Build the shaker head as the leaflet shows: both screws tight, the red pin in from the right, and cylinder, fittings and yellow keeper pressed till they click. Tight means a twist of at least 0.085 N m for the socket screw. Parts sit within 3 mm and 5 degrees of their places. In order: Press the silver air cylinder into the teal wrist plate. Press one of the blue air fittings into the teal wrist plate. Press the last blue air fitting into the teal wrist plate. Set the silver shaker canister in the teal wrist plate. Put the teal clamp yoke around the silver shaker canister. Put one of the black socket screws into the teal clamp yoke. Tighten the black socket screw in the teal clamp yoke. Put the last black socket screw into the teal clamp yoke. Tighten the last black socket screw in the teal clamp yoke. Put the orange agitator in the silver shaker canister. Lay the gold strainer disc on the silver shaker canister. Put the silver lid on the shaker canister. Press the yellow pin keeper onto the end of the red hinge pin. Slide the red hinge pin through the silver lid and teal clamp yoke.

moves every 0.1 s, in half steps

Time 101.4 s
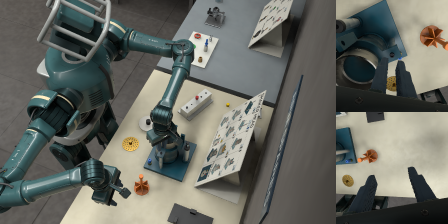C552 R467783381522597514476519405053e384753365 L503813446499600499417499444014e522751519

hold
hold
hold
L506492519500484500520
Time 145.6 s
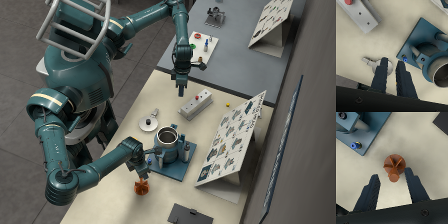C552 R485825425515598508547500412042e432741367 L524800508502599488497489401015e513745588

L511482542496464504500
L511482542494464503500
L511480542494464503500
L511480542495464506500
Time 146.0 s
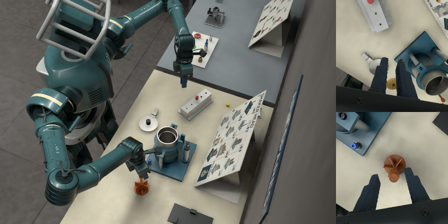C552 R485825425515598508547500412042e432741367 L526795517503599485525484404015e506746597

L511482542495464506500
L513482544495464506500
L513482544493464505500
L511480542494464503500
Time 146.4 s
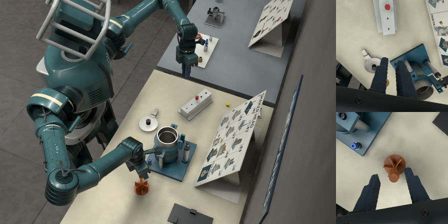C552 R485825424515598508547500412042e432741367 L529792527503598481550482415015e499748605

L511480542496464504500
L511482542495464506500
L513482542493464507500
L511482542493464507500
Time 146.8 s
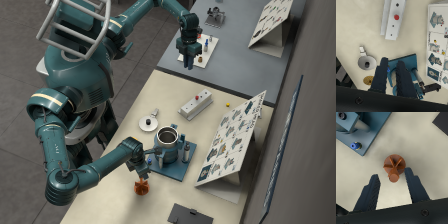C552 R485825424515598508547500412042e432741367 L531787536505597478572481433015e491750610

L511482542493466507500
L511480542495466508500
L512482540495466508500
L507490525496478504500
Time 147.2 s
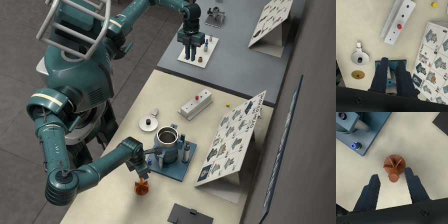C552 R485825424515598508547500412042e432741367 L533784544506597475587483453015e485752614

hold
hold
hold
hold
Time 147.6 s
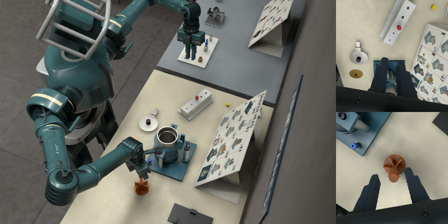C552 R485825424515598508547500412042e432741367 L533783545506596474587482454015e484752614

R496518498
R492536495500500502500
R491542493e500530496
R492534495e495534493
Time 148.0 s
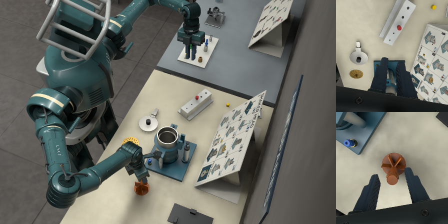C552 R484832424514599508547501412042e432745367 L533784545506596474587482454015e484752614

R494520497e496526498
R498508498
hold
hold
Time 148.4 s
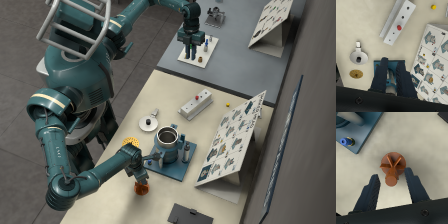C552 R484833423514599508547500412042e431748366 L533783545506596474587482454015e484753614

R500500500498500500460
R500500500498500500460
R500500500500500500460
hold
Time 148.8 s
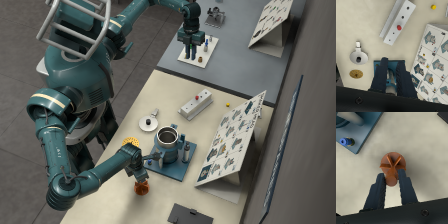C552 R484833423514599508547500412022e432748366 L533783545506596474587482454015e484752614

hold
hold
R500496500
R500480500
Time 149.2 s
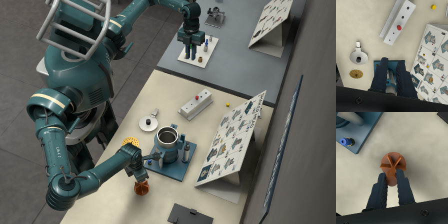C552 R484833423514599508547500412016e432748366 L533783545506596474587482454015e484752614

R500458502
R505428509500498500500
R508404515500494500500
R510392517500492500500e493450507
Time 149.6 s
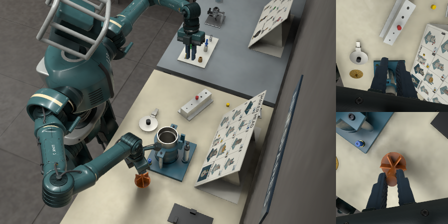C552 R485816425515599508550500413016e429742366 L533783545506596474587482454015e484752614

R510392517500494500500e495448509
R510394517500494500500e497452512
R510394517500492500500e498454514
R510392517500492500500e498456514
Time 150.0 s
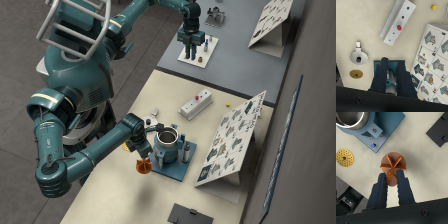C552 R487796428514599508553499415016e428731368 L533784545506596474587482454015e484752614

R512396517500494500500e504458517
R519420530500494500500e522462523
R529450546500494500500e543466531
R543490563500494500500e566474542
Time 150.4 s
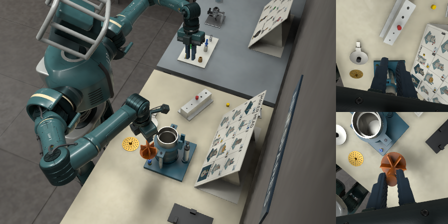C552 R492778437514599509558499418016e433723373 L533783545506596475587482454015e484752614

R554520578502494500500e585484552
R555536585502494500500
R557538587500494498500
R557538587500492498500
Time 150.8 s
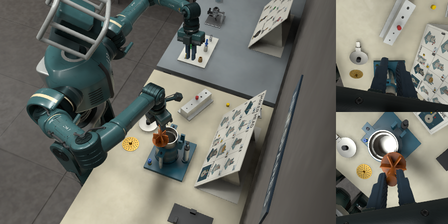C552 R503785455513599510562500421016e451721386 L533783545506596475587482454015e484752614

R553534582
R534522552500496498500
hold
hold
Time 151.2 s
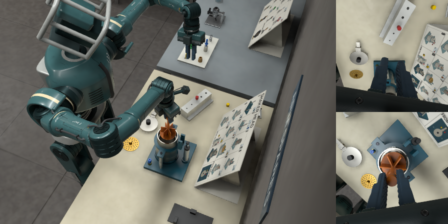C552 R509789464513599510564499423016e462723395 L534784545506596474587482454015e484752614

hold
hold
hold
R500508502
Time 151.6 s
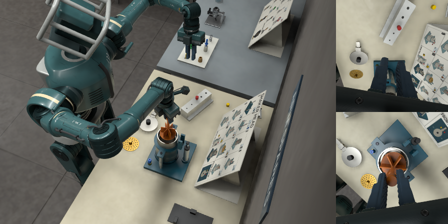C552 R509789464513599510564499423016e462723395 L533783545506596474587482454015e484752614

R500514502
R500516502
R500516500
R500524500
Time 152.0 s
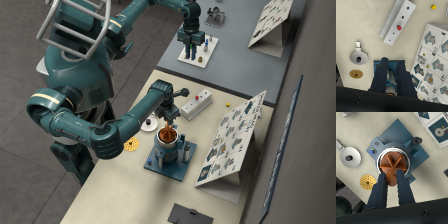C552 R509793464513599510564499423016e462724395 L533783545506596474587482454015e484752614

R500536500
R500546500e510514503
R500552500e511516505
R500556500e512522503
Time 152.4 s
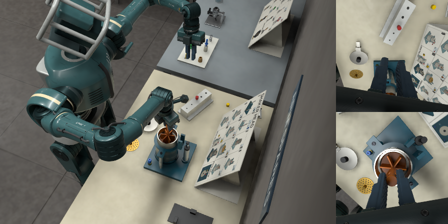C552 R509803464513599510564499423016e465727396 L533783545506596474587482454015e484752614

R500556500e512526501
R500556500e514526504
R500556498e513524506
R500556500
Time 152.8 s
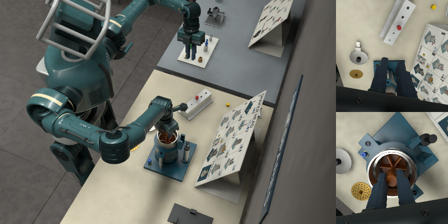C552 R509815464513599510564499423016e467733396 L533783545506596474587482454015e484752614

R500556500
R500554498
R500550498
R500530500
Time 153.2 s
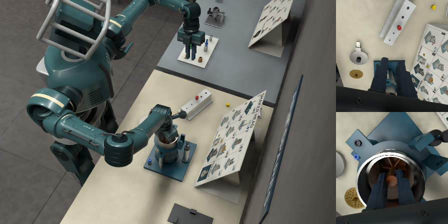C552 R509826464513599510564499423016e470739397 L533783545506596474587482454015e484752614

R500510500
hold
hold
R498504502
R498508502
